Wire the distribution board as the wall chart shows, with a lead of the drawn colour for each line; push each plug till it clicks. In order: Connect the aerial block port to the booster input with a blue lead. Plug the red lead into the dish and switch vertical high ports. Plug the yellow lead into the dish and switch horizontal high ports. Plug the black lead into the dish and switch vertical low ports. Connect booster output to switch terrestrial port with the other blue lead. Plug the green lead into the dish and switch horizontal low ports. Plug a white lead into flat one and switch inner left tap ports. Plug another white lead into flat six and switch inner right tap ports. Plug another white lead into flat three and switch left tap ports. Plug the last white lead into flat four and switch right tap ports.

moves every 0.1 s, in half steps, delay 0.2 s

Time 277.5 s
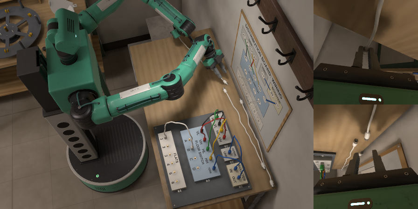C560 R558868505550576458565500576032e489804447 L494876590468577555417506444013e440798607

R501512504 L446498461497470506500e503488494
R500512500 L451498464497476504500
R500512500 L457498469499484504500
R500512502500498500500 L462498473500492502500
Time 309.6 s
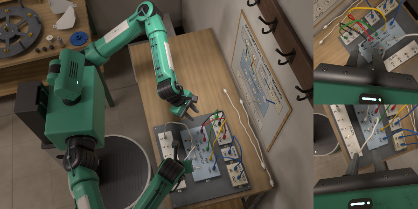C560 R500820364518591538597478506032e430796274 L516818419546588489444519419032e468760515

R522490530474484492500e554456539 L535496558524518516500
R522490530474486492500 L535496558524516516500
R522490528474486492500 L535496558526516518500
R522490528476484492500 L535494558526518518500e508506486
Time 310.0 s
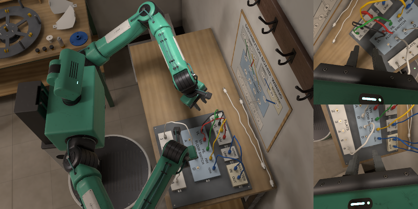C560 R505818370520595522594475522032e442787282 L524818432533594501431524432032e469763517

R522490528476484492500 L535494558524518516500e506504484
R520488528474486492500 L535496560524516516500e508508482
R522488528474486492500 L535496560524516518500e510510478
R522488528476484492500 L535496558524516516500
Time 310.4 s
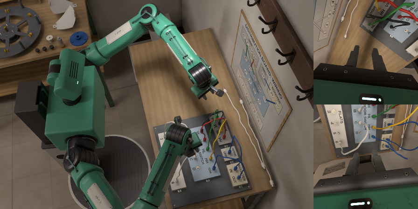C560 R510816376525597506589475538032e452780291 L533817445520597515419525446032e470765515

R520490526478486492500 L533498552522516514500
R514490520482490494500 L524498540516512512500
R506494510 L510498520508506506500
R498498504
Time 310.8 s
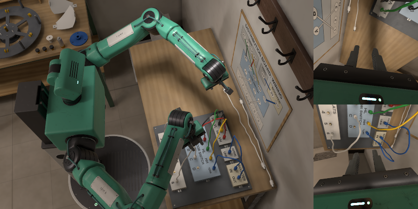C560 R515814382530595492583478551032e460773301 L541817457511595529411522461032e473766511

L496496500
hold
hold
L498500504
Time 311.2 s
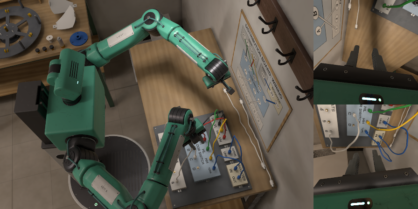C560 R516814382531595490582479553032e461772303 L541817458510595531410521463032e473767510

L498500504
R496500504 L498500504
hold
R498498502
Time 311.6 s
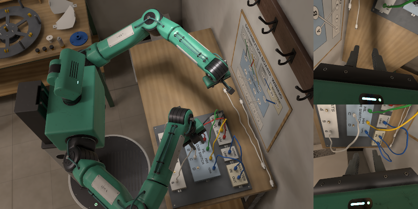C560 R516814382531595490582479553032e461772303 L542817458510595531410522463032e473767510

hold
hold
B504502509
B513505525
B521509540
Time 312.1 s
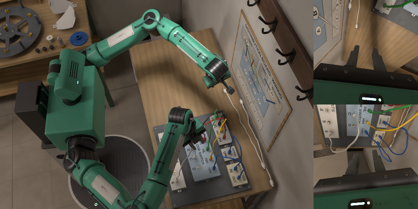C560 R516814383531595490582479553032e461772303 L542817459510595531410522462032e473767510

B524510547
B522509543
B514506528
hold
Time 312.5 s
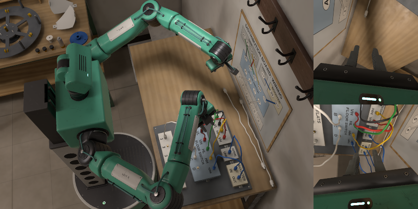C560 R530815407532595494575479563032e482772318 L546818485505595532415521451032e471767525

hold
hold
hold
hold
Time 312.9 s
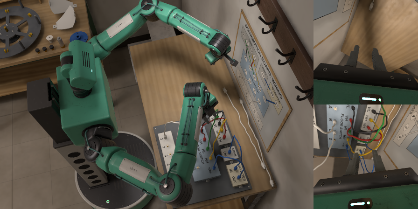C560 R530813411533594495573478565032e490772325 L544816490505594532417522449032e469767531

hold
hold
hold
hold
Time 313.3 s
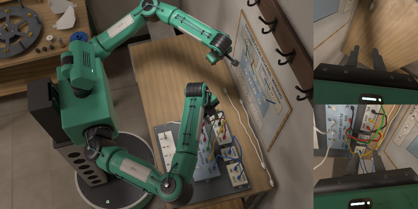C560 R532814412532595495573479565032e490772325 L546818491504595532417521449032e470767531

hold
R499496496492498497500 L508528501505506505500
R496492487485496493500 L514556498512514510500
R495488481481494493500 L519574495516518515500
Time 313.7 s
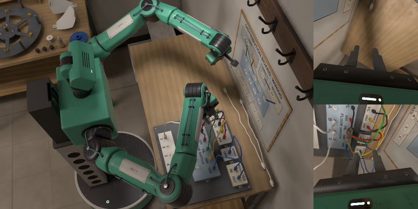C560 R532814411532594494573479565032e490772325 L546818491505594533416522450032e470767531

R494488479479494492500 L521578494516520515500e532546453
R494486479477494490500 L521580494516520515500e531546447
R494486479477492490500 L521578495518520513500
R495486479477492490500 L523580496518522513500
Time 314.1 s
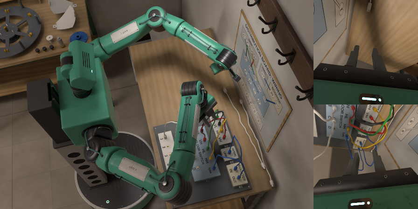C560 R531812407539590482569485571032e489769326 L551835489499590543408517464032e476775523

R495488481477494492500e490470512 L523580496516522515500
R493490481477494492500e484458513 L523580496516520515500
R493490483479494490500e482460513 L523578496518520513500
R494496487483496493500e486470512 L519576493516518513500
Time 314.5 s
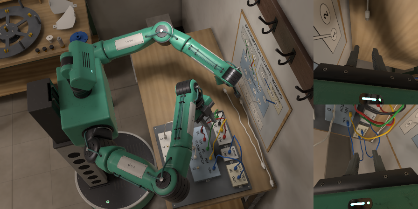C560 R531810402546583469564493576032e488765327 L557853488497583555402509481032e482788511

R496504489487496496500e492480511 L515572494512516510500
R497512493490498496500e501492506 L511560498509510506500
R496516497494498497500e505502505 L504544501504506503500
R496512499 L500522502
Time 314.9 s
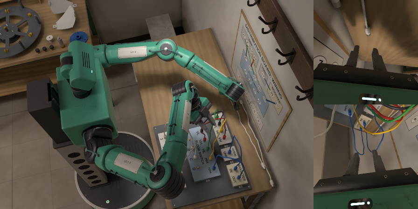C560 R530810398551577461561499579032e484757329 L561870487497576565400501494032e485802498

hold
hold
hold
hold
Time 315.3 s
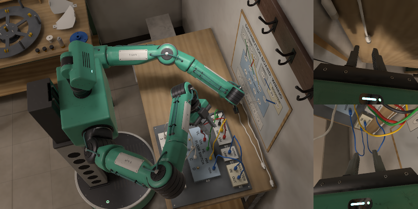C560 R530813398552576460561500580032e484757329 L562875487497576565400500496032e485807496

hold
L496498501
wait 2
L492514509502498500496
L489530516
L489534514
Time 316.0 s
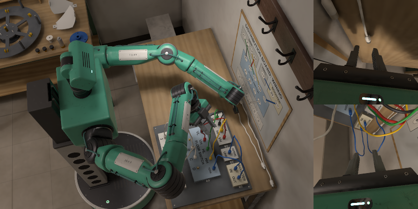C560 R530813398552576460561500580032e484757329 L561876487497575566400500496028e485808496

L492530509
L495526503
L496520501
L496510501
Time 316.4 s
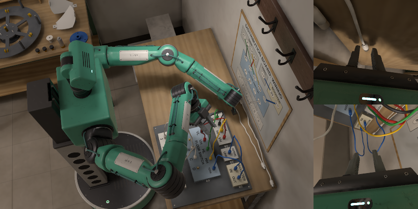C560 R530813398552576460561500580032e484757329 L560883489497575566400500495028e485811497

hold
hold
L498500502
hold
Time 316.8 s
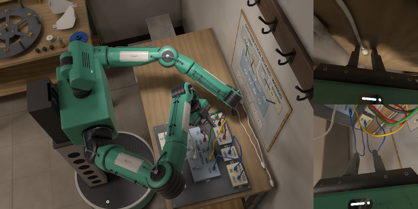C560 R530813398552576460561500580032e484757329 L560885489497575566400500495028e485813497

hold
hold
hold
hold
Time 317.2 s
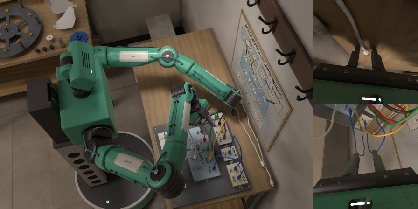C560 R530813398552576460561500580032e484757329 L560885489497575566400500495028e485813497

hold
hold
hold
L494494511
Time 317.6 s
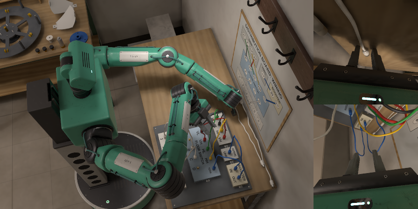C560 R530813398552576460561500580032e484757329 L560885489497575566400500495028e485813497

L490490521
L487492528
L485496528
L490502523
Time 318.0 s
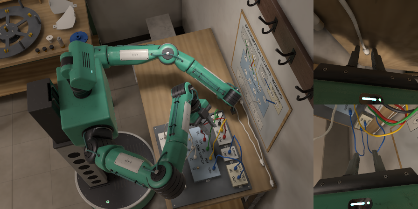C560 R530813398552576460561500580032e484757329 L559884492497575566400500495028e485811500

L494506513
L495504505
hold
hold
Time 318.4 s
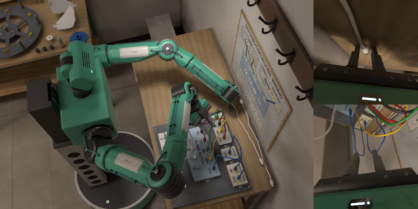C560 R530813398552576460561500580032e484757329 L558885496497575566400500495028e485810505

hold
hold
hold
hold
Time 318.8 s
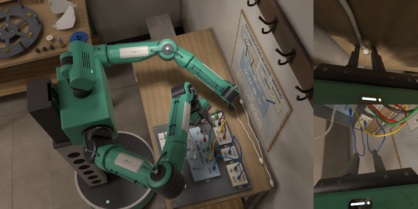C560 R530813398552576460561500580032e484757329 L558885496497575566400500495028e485810505

R497498504500500500528 L496500501500500500472
hold
hold
hold
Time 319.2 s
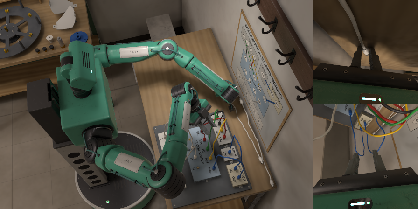C560 R530813398552576460561500580045e484757329 L558885496497575566400500495014e485810505

R501498508 L497496504
R505502527 L497484508
R510504546500502500500 L495474515
R515506557 L490476533498498500500
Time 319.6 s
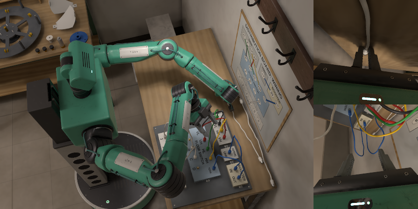C560 R531813399552576460561500580060e485757330 L558884496497575566400500495013e485810505

R516506560 L487484551498496500500
R516506560500502498500 L485492562500496500500e493486543
R516506560 L482498570500494500500
R516506562500502500500 L479498574500494500500
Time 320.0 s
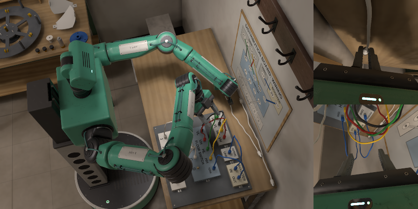C560 R534815412551576460562500579060e490756342 L556880504496576565400500494013e484806513

R516506562e521500568 L479496574500492500500
R516506562e517500568 L479494574500492500500
R518506562 L477494573500492500500
R518506562500502498500 L479494574500490500500
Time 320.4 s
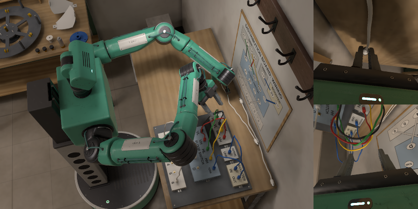C560 R539816425551576459563500578060e495756356 L552880520492575565401500488013e482803525

R516508560 L479494574500490500500e487498538
R517510558 L479494574500490500500e483494538
R517514556500502500500 L478494571500490500500e484496536
R515518553 L476496571500488500500
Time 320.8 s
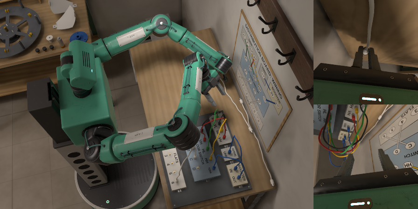C560 R543818439551575458564500577060e498757370 L548879537488576564402500481013e477801536

R514524549 L476496571502488500500
R513532543 L476494571502488500500
R512538539 L474494571500486500500
R510544534e508530546 L472494570500486500500e480500531
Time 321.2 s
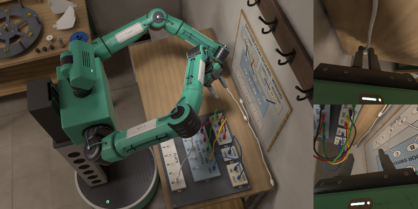C560 R547824451550575457565500576060e501761383 L543879553482575563404500473013e473800546

R509548532500502500500 L461494562500488500500
R507550532 L445492547500486500500
R507550532 L430492533500484500500
R509550530502500498500 L419492521502484500500
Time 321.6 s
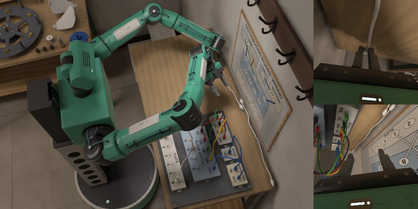C560 R550834459549575457566501576060e503768393 L536878568476576561407500463013e467799555

R509550530 L417490512502484500500e460482542
R509550530 L416492504500484500500e459482540
R509550530500500500500 L416492496500484502500e461488536
R507550530 L416494484500482502500e464496532
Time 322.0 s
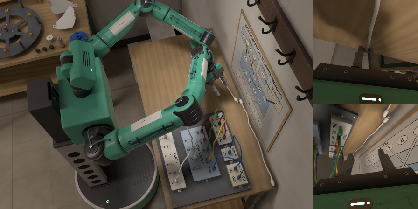C560 R552846467549576457566500575060e505776401 L518877573469575558412501452013e457795566

R509548530 L417494476500480500500e467492527
R509550530 L418496470500480500500
R507550530500502498500 L419496466500480502500
R508548526e490544545 L423496463500478502500
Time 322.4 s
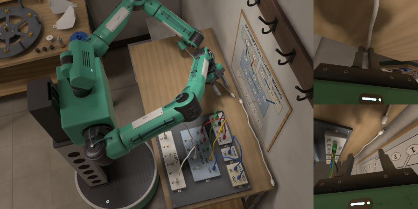C560 R554857474549576457566500575060e505785410 L500876569462576553419501441013e447792575

R506544521 L430496460500476500500
R505540517 L438496457500480500500
R502538513 L450498461500486502500e493500505
R501532506 L461498469
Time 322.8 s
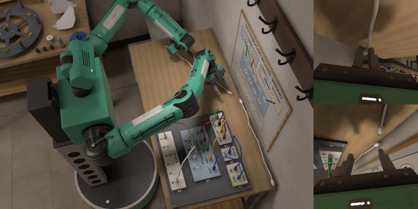C560 R556868480549575456567500574060e503794419 L484876561454576546430500429013e440792580

R499524504 L471498477
R500510500 L486498487
R498502498 L495496495
hold
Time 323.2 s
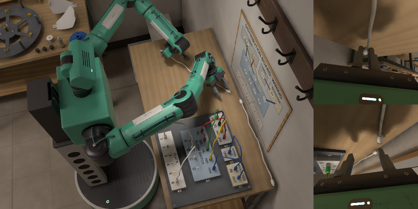C560 R557875482549575456567500575060e502800423 L476876556451575544433500426013e438791582

hold
hold
hold
R499496494 L501498496
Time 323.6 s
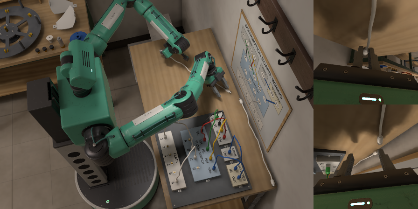C560 R557875482549575456567500575060e502801423 L476876555451575544433499425013e438791582

L501498494
R499496494
hold
hold
